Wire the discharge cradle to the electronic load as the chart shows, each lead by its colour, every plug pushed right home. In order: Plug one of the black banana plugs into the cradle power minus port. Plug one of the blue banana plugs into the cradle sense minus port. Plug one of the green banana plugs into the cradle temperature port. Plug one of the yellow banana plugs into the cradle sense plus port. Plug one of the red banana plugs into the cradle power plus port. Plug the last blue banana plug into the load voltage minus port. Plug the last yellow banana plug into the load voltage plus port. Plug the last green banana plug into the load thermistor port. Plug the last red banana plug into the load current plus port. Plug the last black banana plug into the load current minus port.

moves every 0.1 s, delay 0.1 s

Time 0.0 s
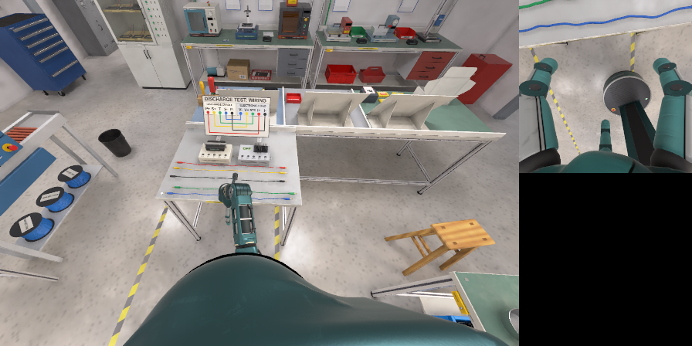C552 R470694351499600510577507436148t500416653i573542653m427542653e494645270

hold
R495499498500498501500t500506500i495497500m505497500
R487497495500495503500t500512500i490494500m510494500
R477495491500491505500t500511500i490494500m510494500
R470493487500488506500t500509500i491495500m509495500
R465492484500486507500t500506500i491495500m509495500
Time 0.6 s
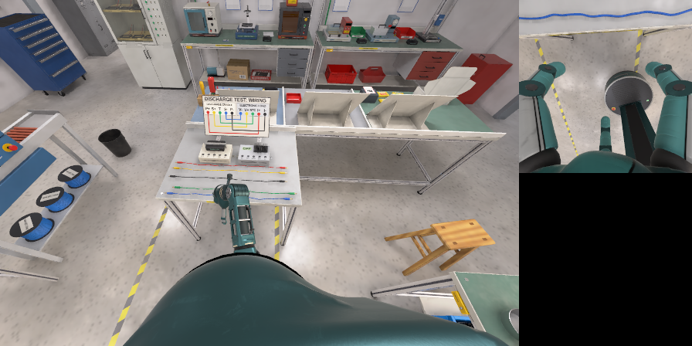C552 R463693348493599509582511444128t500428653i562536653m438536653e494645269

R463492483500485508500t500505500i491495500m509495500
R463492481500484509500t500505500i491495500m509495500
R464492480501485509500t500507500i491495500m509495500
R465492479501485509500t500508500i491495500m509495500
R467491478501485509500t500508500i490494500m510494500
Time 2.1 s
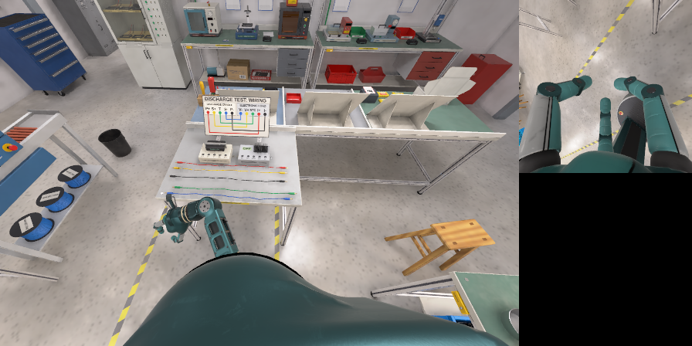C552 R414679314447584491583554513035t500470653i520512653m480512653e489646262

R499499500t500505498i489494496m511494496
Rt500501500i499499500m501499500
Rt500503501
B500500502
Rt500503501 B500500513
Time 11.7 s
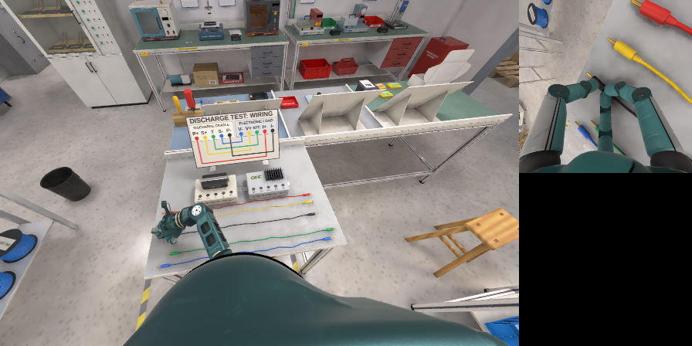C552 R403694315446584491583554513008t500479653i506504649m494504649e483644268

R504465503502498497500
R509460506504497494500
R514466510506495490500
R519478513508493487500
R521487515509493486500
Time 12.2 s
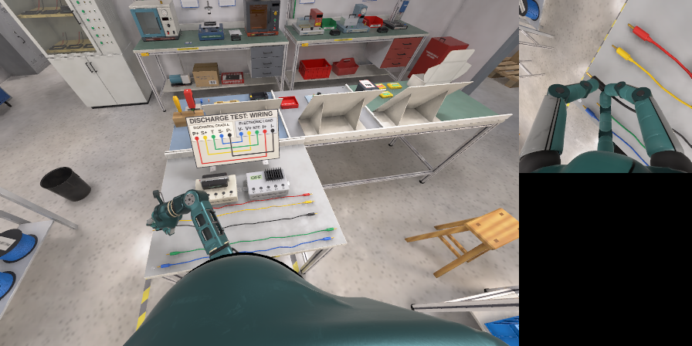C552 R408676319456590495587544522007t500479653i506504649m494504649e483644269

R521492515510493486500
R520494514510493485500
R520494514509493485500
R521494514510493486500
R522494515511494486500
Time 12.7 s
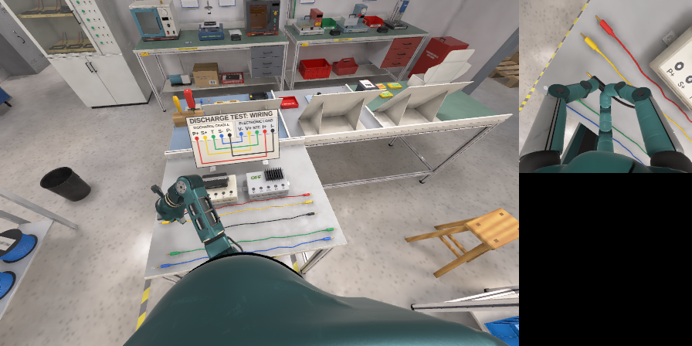C552 R420672327481598508591514540007t500479653i506504649m494504649e479641276

R522494515512495487500
R523493515514496488500
R523494514515496489500
R522495513515496490500
R521495513515496490500
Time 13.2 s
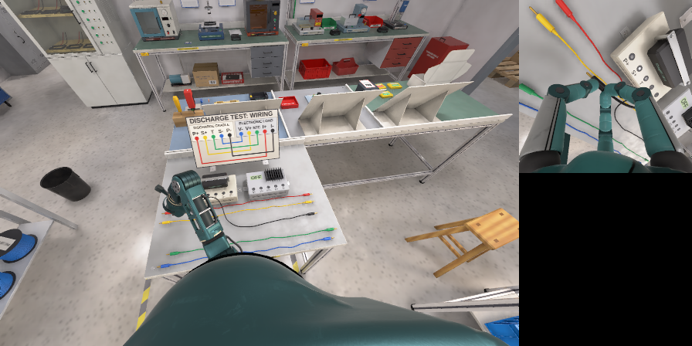C552 R433669336501595533587483547007t500479653i506504649m494504649e479640276

R521495513514496489500
R519495513513496487500
R519496512512496487500
R518496512512495486500
R519496512511494486500
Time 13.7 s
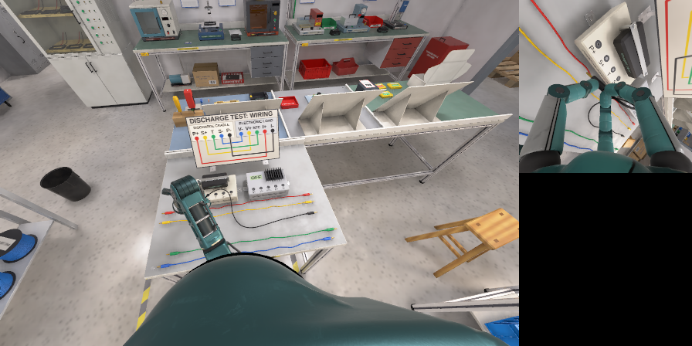C552 R444666344517581556576453546007t500479653i506504649m494504649e480642272

R518495511510494486500
R518496511510495485500
R518496512509495484500
R519496513508495484500
R519498514507495484500
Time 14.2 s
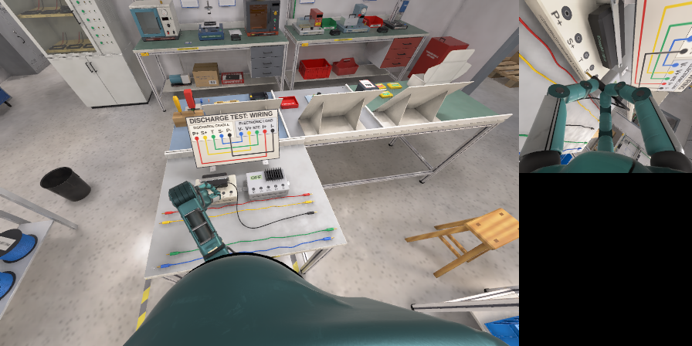C552 R456663352531561573551424541007t500479653i506504649m494504649e481644269

R520501515505495484500
R519506516500497485500
R516512516495500487500
R511515515494501491500
R508515512495501495500
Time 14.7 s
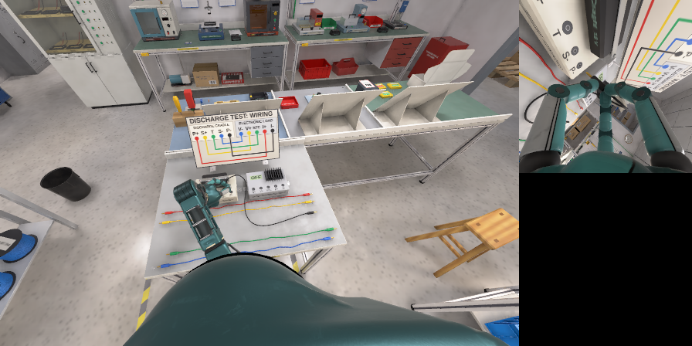C552 R465666360541553574530415543007t500479653i506504649m494504649e480643271

R504509506
R501502501499500500500
hold
hold
hold
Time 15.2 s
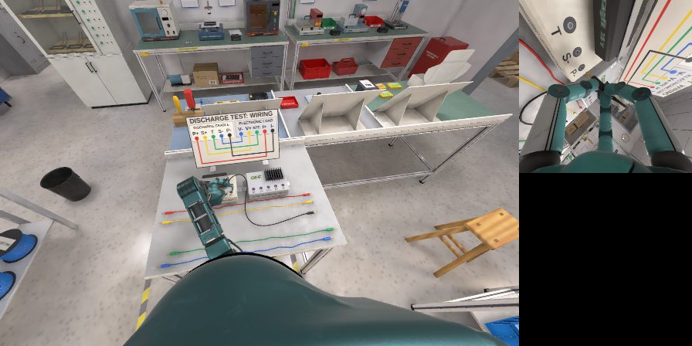C552 R466669362543554572527416546007t500479653i506504649m494504649e480641274

R499502501499500501500
R499504500498501502500
R499505500498501502500
R499505500498500502500
R502505501
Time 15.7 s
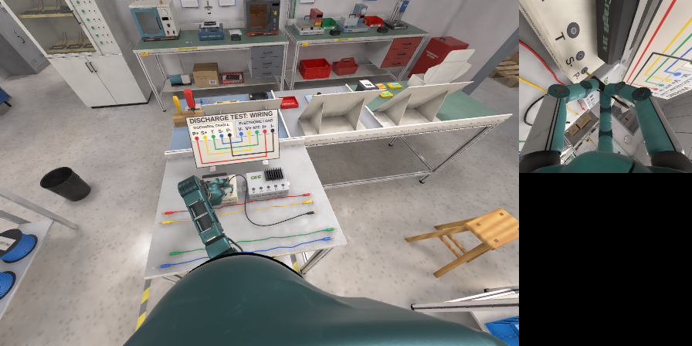C552 R466671362542557571530418548007t500479653i506504649m494504649e480641275

R504505501
R502505500
R500503500
hold
hold
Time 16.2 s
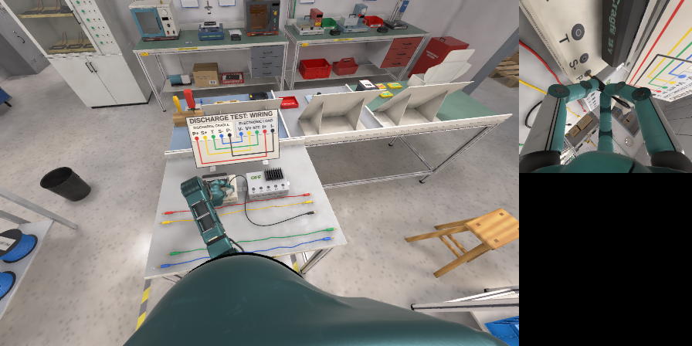C552 R467673362542558570530418549007t500479653i506504649m494504649e480641275

R500503500
R500506500
R500508499
R500510499
R500511500
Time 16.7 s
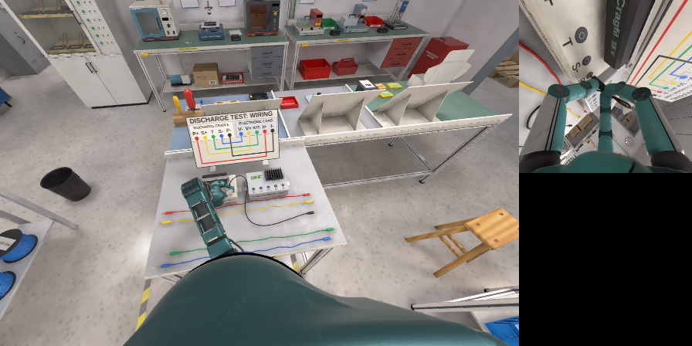C552 R466675363542557571530418548007t500479653i506504649m494504649e480641275

R500512500
R500513499
R500514499
R500511500
hold
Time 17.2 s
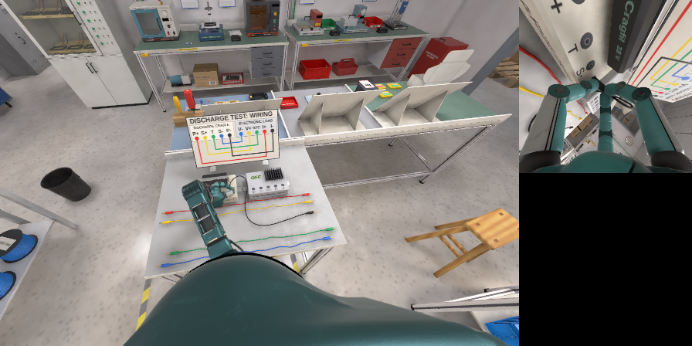C552 R466677363542556571531417547008t500479653i507504649m493504649e480641275

hold
R500505500499500500500t500501500i513508504m487507504
R500500500i516509504m485509504
R500499501i517510504m484509504
Ri507504501m493504501
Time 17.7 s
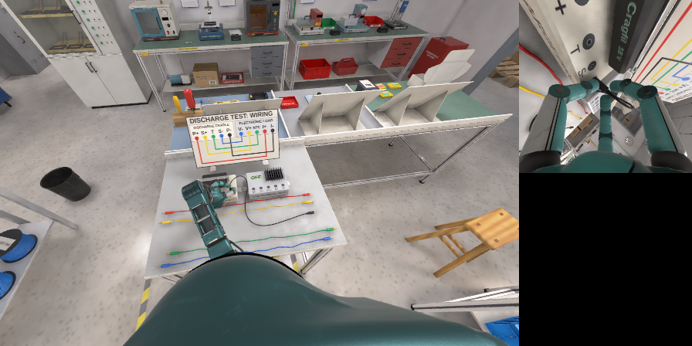C552 R466677362542557571530418548024t500480653i517510653m483510653e481642274

Ri499499500m501499500
Ri496498499
hold
hold
Ri499499500
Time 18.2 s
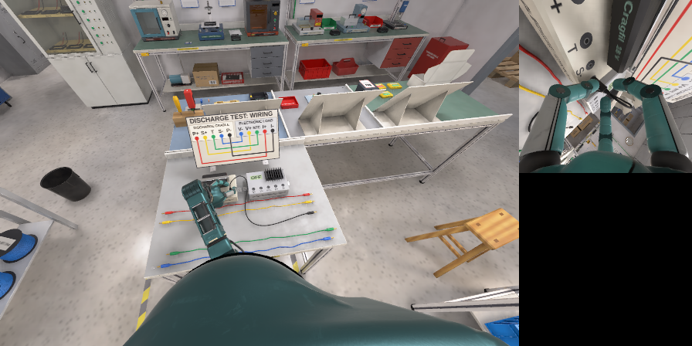C552 R466677363542557571531418548026t500480653i519511652m481511653e481641274

hold
R497498495501500501500m501500500
R492495486502500501500t500499500
R486488476503499502500
R482479468506498503500
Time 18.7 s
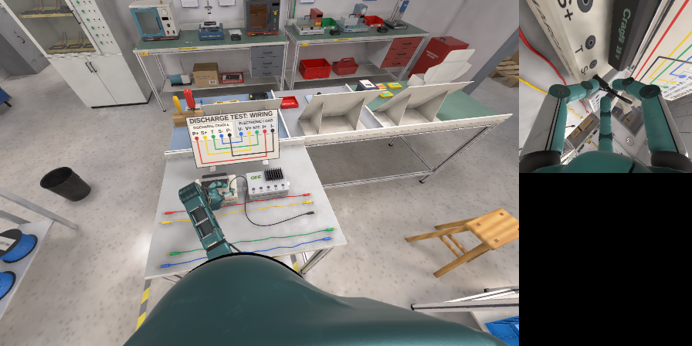C552 R464675358541556572531417546025t500479653i518510653m482510653e481642272

R481477466506500507500
R482483469502502513500t500501500
R484492474498504516500
R486500479495505517500
R488505481492506517500
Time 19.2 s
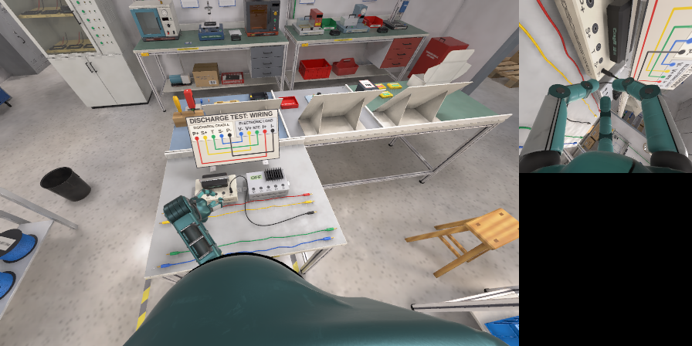C552 R454667342531561573549424542025t500480653i518510653m482510653e483646262

R488505481491506516500
R488504481490506515500
R489505481489506515500
R489505481489506515500
R488505481488506514500
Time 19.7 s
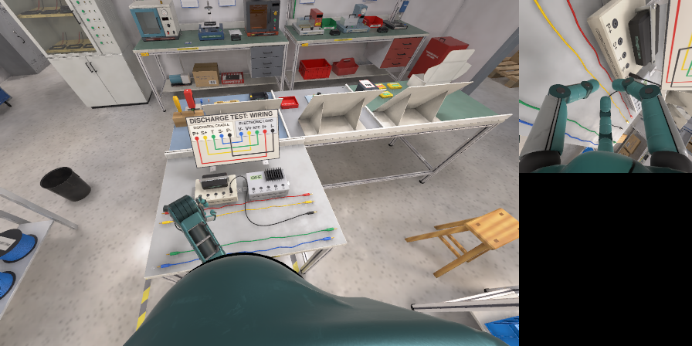C552 R447670330516582555575454547025t500480653i518510653m482510653e486647260

R488505481487505513500
R487505481487505513500
R486506479486505512500
R486506478485505511500
R487507478485504511500
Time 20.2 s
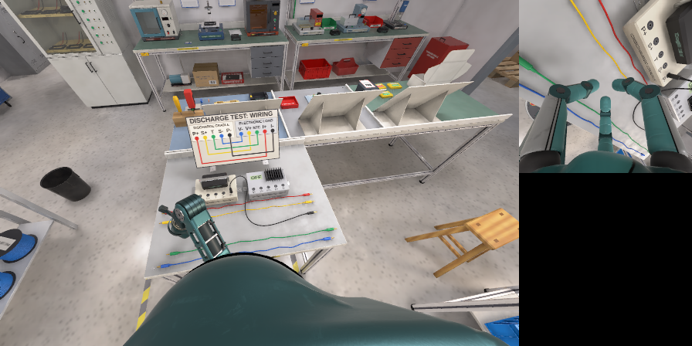C552 R440673319502594534586482547025t500480653i518510653m482510653e487647260

R486507477485504511500
R486507477485505512500
R486507477487505514500
R486507477489506514500
R487507477490507514500
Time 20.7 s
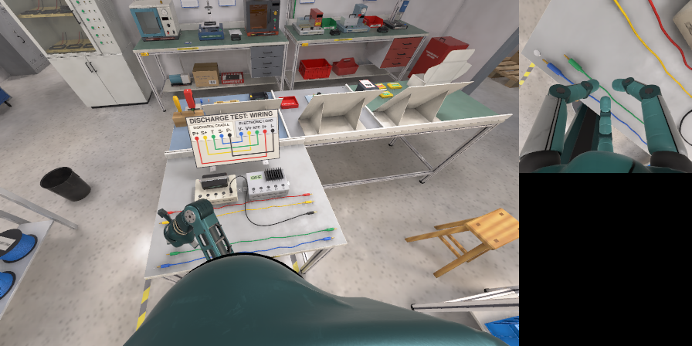C552 R431677304479598507591517538025t500480653i518510653m482510653e491648255

R487507478490507515500
R488507478490507515500
R488506479490507515500
R488506480491507514500
R490506483493506512500
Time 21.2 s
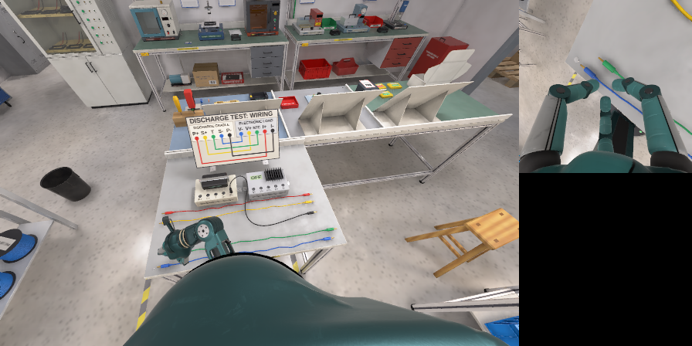C552 R423681292454588494586546520025t500480653i518510653m482510653e499649244

R493505487495504509500
R496503492496502505500
hold
hold
R500500500
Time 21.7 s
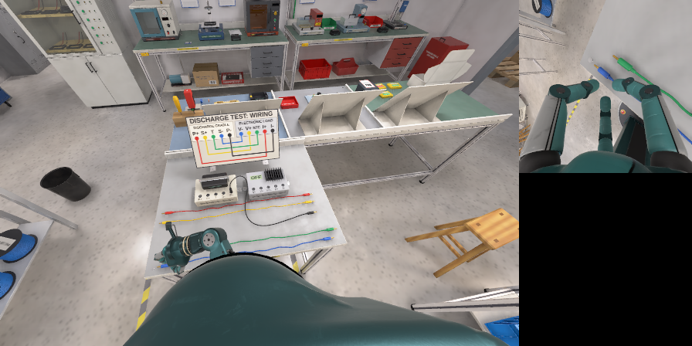C552 R421682288446584491583555513025t500480653i518510653m482510653e501649240

hold
hold
R493506499
R487513499
R485520499
R486524499501500500500
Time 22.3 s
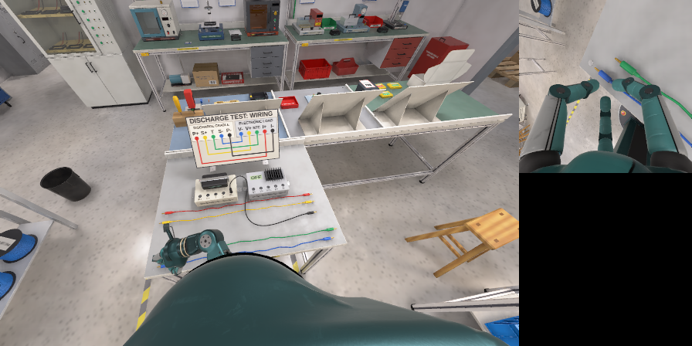C552 R417686288446584491583555513025t500480653i518510653m482510653e500649241

R491522499
R497515499
R500508500
hold
hold
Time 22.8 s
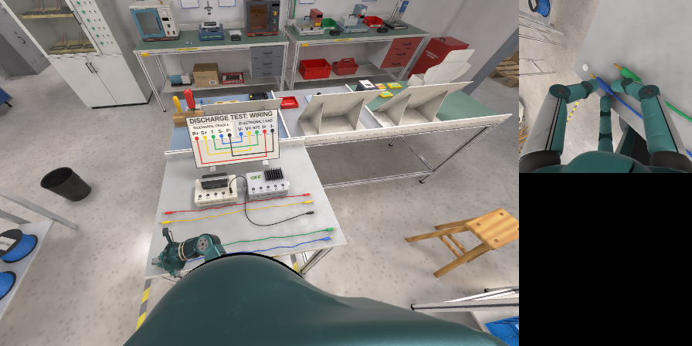C552 R413693288446584491582555514022t500480653i516509652m484509652e499649243

Ri502501501m498501501
hold
Ri503502501m498501501
Ri492495499m508495499
Ri487492493m512493495
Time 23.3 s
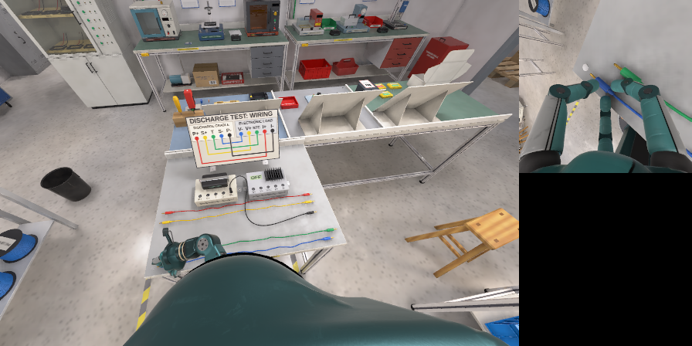C552 R414693288446584491583555514022t500480653i516509652m484509652e499649243

hold
Rm507496496
Ri495497497m505497497
Ri494496497m506496497
Ri493496496m507496497
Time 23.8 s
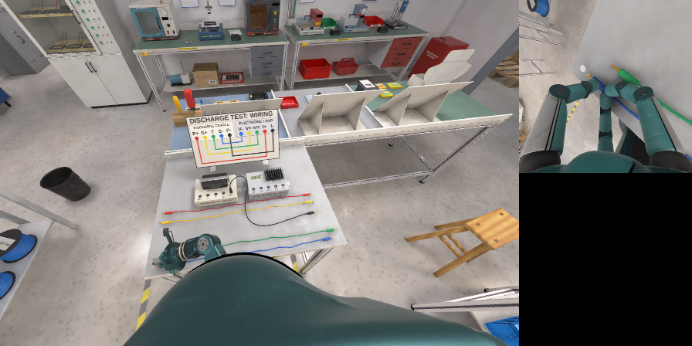C552 R414694287446584491583554514008t500480653i507504648m492504649e499649243

Ri492495496
Ri492495495m508495496
Ri491494495
hold
Rm508495495
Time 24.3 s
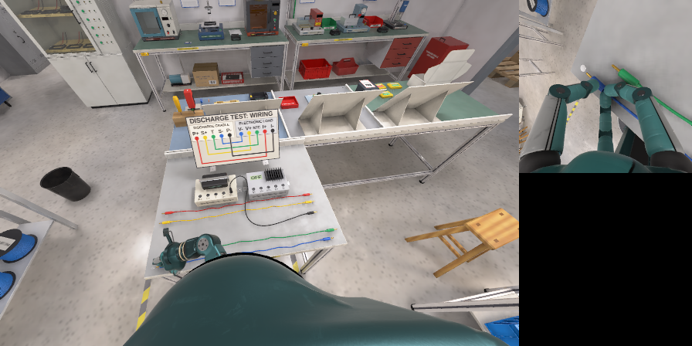C552 R414694287446584491583554514007t500480653i506503648m493504649e499649243

Rm509495495
R500497500
R500487500m510494494
R501475501500499499500
R503463505502498497500
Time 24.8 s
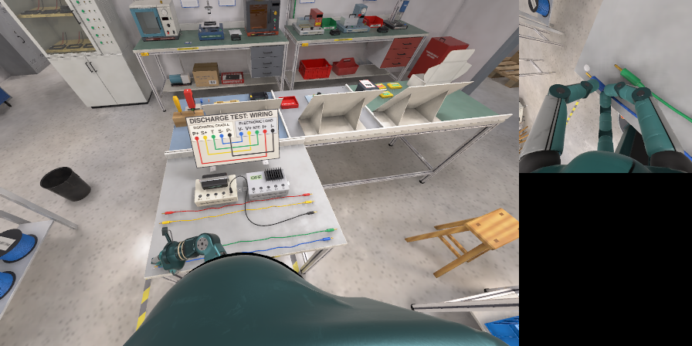C552 R414690287447584491583554514006t500480653i506503649m494504650e500649242

R506460511504497494500
R510469518507495490500
R513480523509493487500
R514488525509493485500
R514492525509493485500
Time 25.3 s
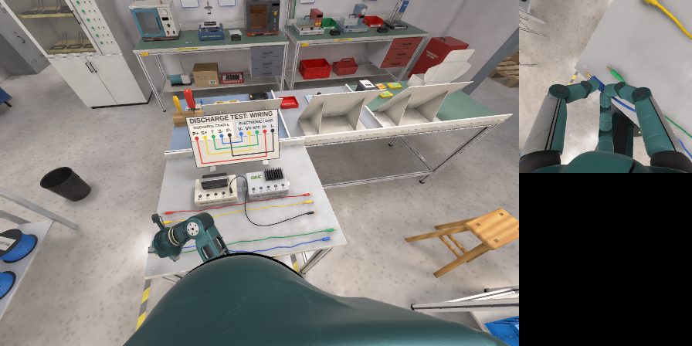C552 R420674298464593499589535529006t500479653i506503649m494503650e492648252

R514493525510493486500
R514493525511493486500
R515493526512494486500
R515493526512495487500
R515494526514496489500
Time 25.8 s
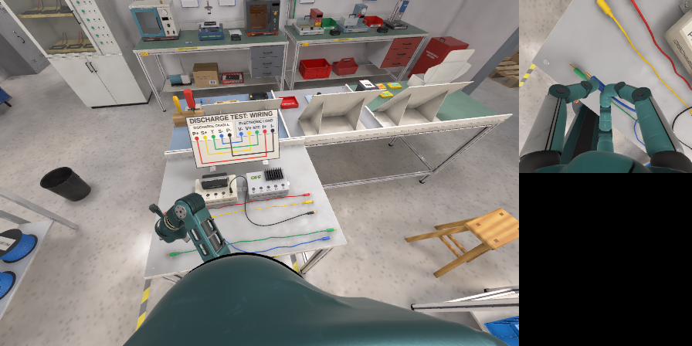C552 R428671311486598514590507543006t500479653i506503649m494503650e486646261

R516494526515497490500
R516494524515497490500
R515494524516497490500
R514494523515496489500
R513495522514496488500
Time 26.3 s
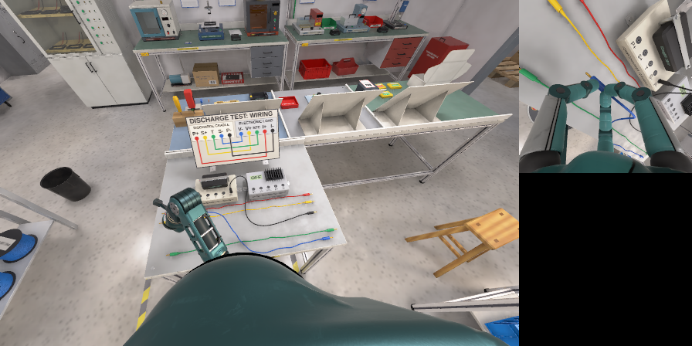C552 R438667327504590543585474546006t500479653i506503649m494503650e483645264

R512496521513495488500
R512495520512495487500
R512495520511495486500
R512496520510495485500
R512496520510495485500
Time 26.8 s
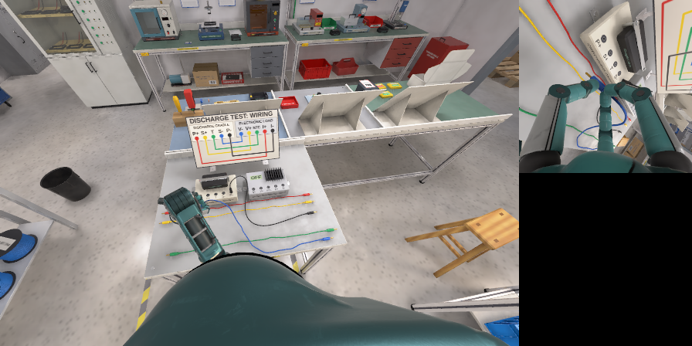C552 R444665338518577562572447545006t500479653i506503649m494503650e482645265

R512496520510495485500
R512496520509495485500
R512496520507495484500
R513498522506495484500
R514503523503496484500
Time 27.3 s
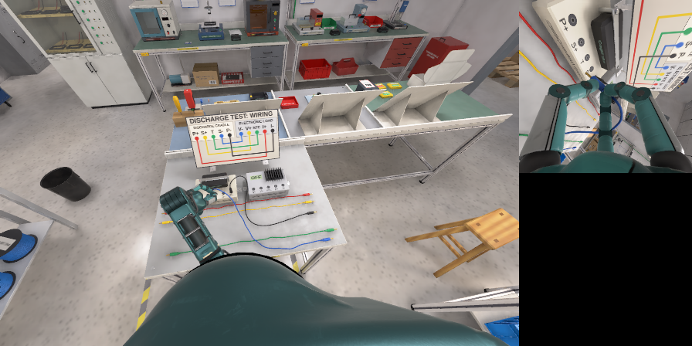C552 R452662351532557576546421540006t500479653i506503649m494503650e479643268

R513508522498498485500
R510512519494500488500
R508514515493501492500
R507513510495501496500
R503507505
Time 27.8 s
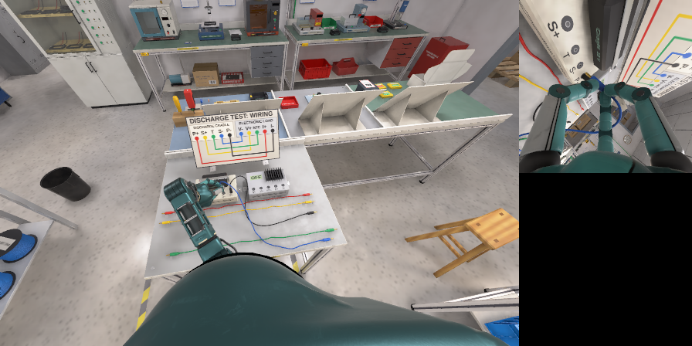C552 R458668360542555572529416546006t500479653i506503649m494503650e476640274

R501502501499500500500
hold
hold
hold
R499503500
R498505500
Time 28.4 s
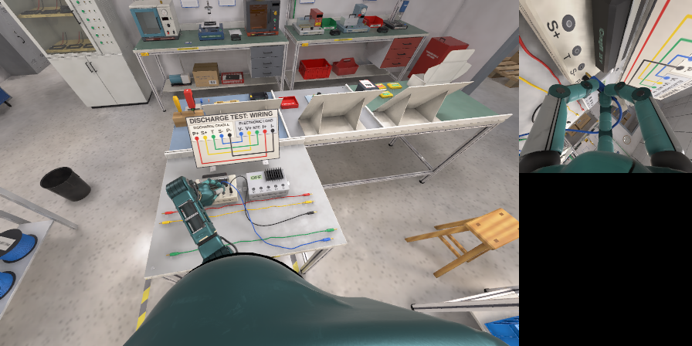C552 R458669360542556572529417547006t500479653i506503649m494503650e476640276

R497506500500500499500
R498506500
R501506501
R503505501499500500500
R502504501
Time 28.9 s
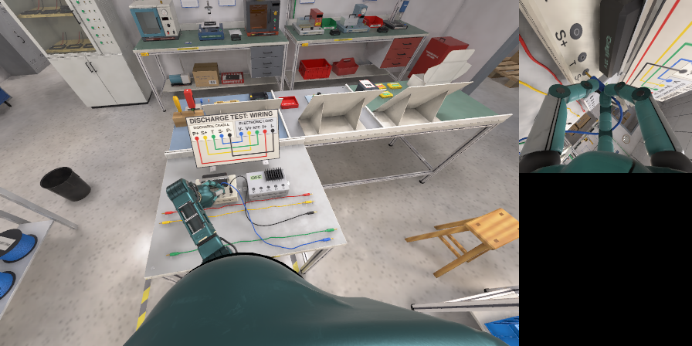C552 R458672361543555571528417548006t500479653i506503649m494503650e476640276

R500503500
hold
R500501500
hold
hold
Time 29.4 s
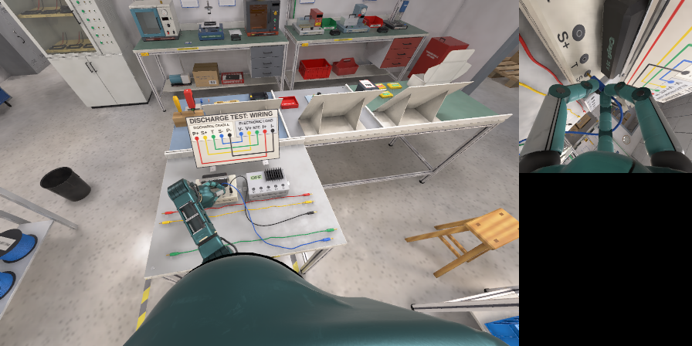C552 R458673361543556571528417548006t500479653i506503649m494503650e476640276

hold
hold
R500503499
R500506499
R500508500
R500510500
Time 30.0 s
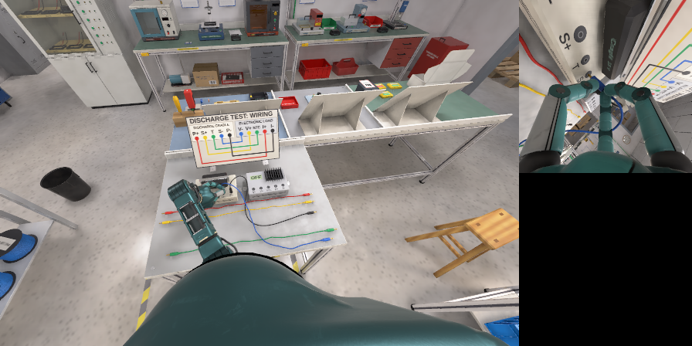C552 R457675361543556571528417548007t500480653i506503649m494504650e476640276

R500510500
R501512499
R501514499
R501514500
hold
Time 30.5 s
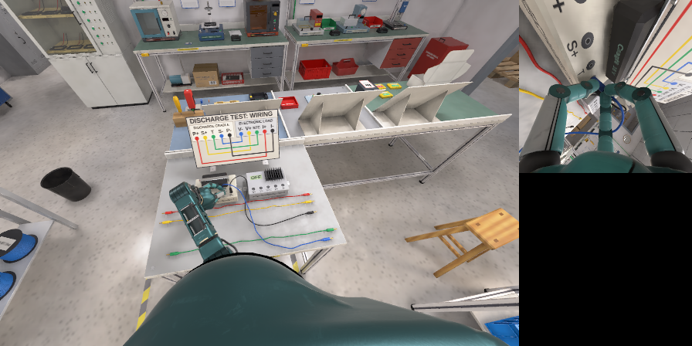C552 R457677362543554572529416546007t500480653i506504649m493504650e476640276

R501512500m509495495
hold
hold
R500505500499500500500i514508504m487507503
R500500500500500500500i516509505m485509503
R500499501i518510505m483510503
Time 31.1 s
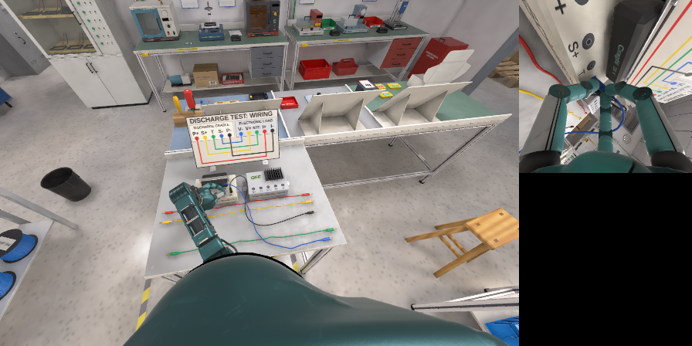C552 R457677361543554572528416546013t500480653i510506650m490506651e476640275

Ri507504502m492504501
Ri499499500m501500500
Ri496498499
Rm504498500
hold
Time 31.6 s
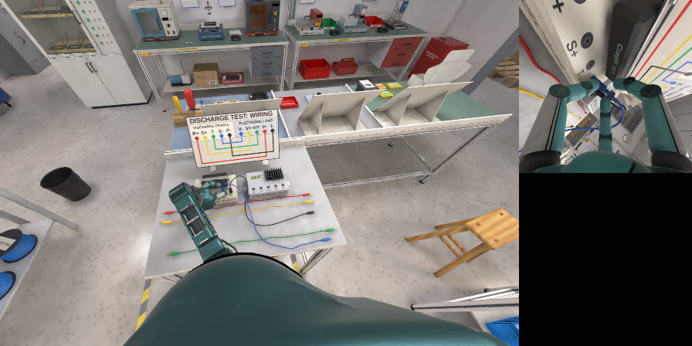C552 R457677361543554572529416546027t500480653i519511653m480511653e476640275

R500500500
hold
R497498494
R492495486501500500500
R486488476503499502500
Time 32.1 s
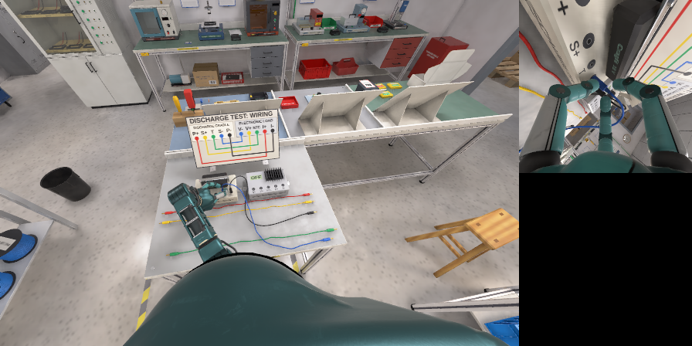C552 R456676359543554572528416546025t500480653i519511653m482510653e476640274

R482479468505498504500
R481477467504500508500
R485483472501502513500
R488492478497504516500
R491500483494506516500
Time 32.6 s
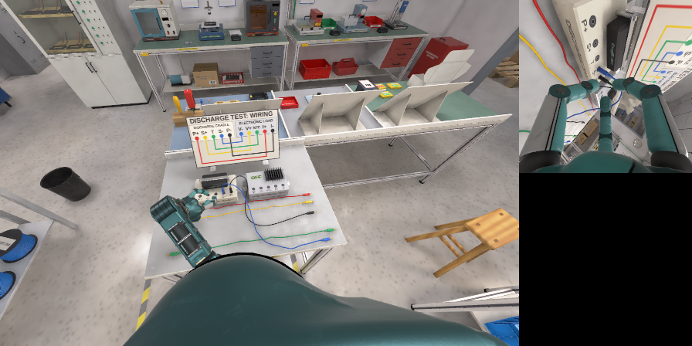C552 R447667344534557575542420542025t500480653i519511653m482510653e478644265

R493504486492507516500
R494505486491506516500
R494505485490506515500
R494505485489506515500
R493506485489506515500
